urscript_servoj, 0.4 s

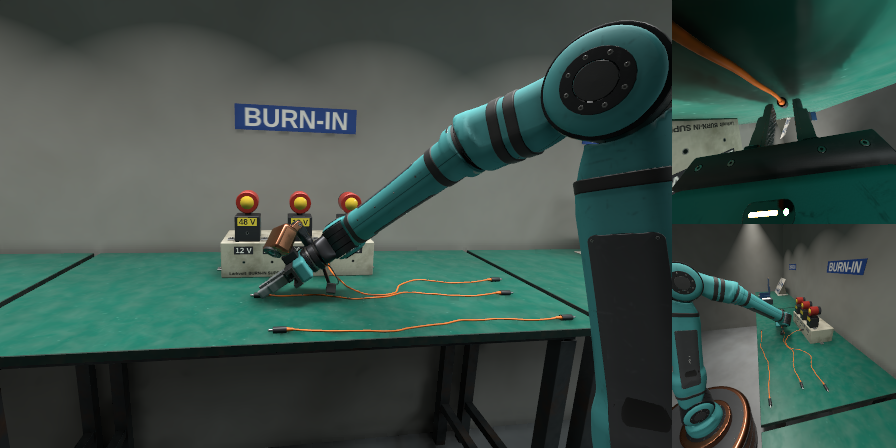R joints -37 8 116 72 48 -107, 530 550 820, -8 82 -57, -100 -10 1, 25. Camera -256 401 1132, 98 -2 -19, -1 -100 3
servoj([-0.6467, 0.1441, 2.0249, 1.2510, 0.8302, -1.8652])
rq_move(197)

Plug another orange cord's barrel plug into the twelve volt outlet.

servoj([-0.6460, 0.1471, 2.0277, 1.2547, 0.8284, -1.8713])
